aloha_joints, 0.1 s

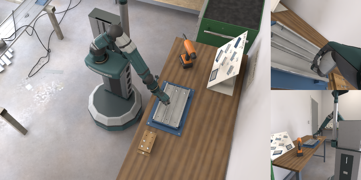R joints -79 31 111 -4 0, 161 578 90, 2 9 -100, 19 98 9, 0, tips 18 38 106, 19 52 107, 7 44 67. Torso joints 587. Base. Camera 932 812 1542, -45 -27 -85, -47 88 -3
[-1.372, 0.538, 1.938, -0.075, -0.003, 0.00, 0.018, 0.038, 0.106, 0.019, 0.052, 0.107, 0.007, 0.044, 0.067, 0.587, 0.000, 0.000, 0.000]

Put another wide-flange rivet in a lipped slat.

[-1.461, 0.513, 1.979, -0.082, -0.001, 0.00, 0.019, 0.041, 0.105, 0.019, 0.050, 0.107, 0.007, 0.044, 0.067, 0.587, 0.000, 0.000, 0.000]
